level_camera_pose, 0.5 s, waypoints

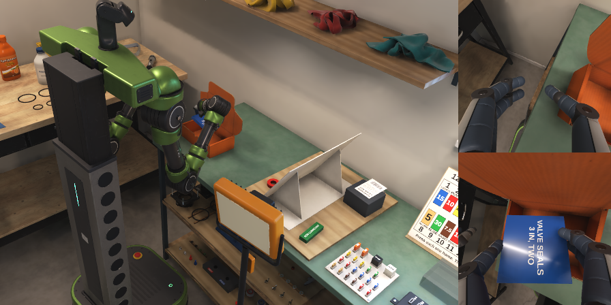R -49 1177 1861, 1 85 53, 80 31 -51, 92, tips 0 -58 145, 12 45 147, -12 57 146. L -211 1197 2008, 28 81 51, 88 0 -48, 32, tips 0 25 146, 12 -24 147, -12 -24 147. Base. Camera 1315, 3 59 81, 100 -5 0
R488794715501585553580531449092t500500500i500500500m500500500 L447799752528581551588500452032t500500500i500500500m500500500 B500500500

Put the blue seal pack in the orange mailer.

R489803720550577540568493427080t500506501i500502500m500487501 Lt500499500
